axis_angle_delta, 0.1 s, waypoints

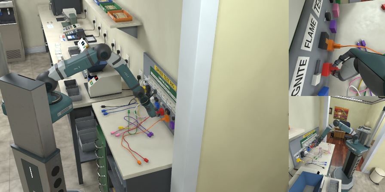R 579 -413 906, 84 -5 -54, -50 -45 -74, 0, tips 14 39 123, 22 60 126, 7 45 62. Base. Camera -946 -1194 2007, 75 44 -50, 50 -86 0

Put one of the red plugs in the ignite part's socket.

position: 0.2 -0.1 0.1; rotation: -0.91 -0.42 0.06 0.3; gripper: 0.0; thumb: 0.4 2.7 -1.2; index: -0.1 -2.9 -1.4; middle: 0.0 0.0 0.1
base: 0.0 0.0 -0.1
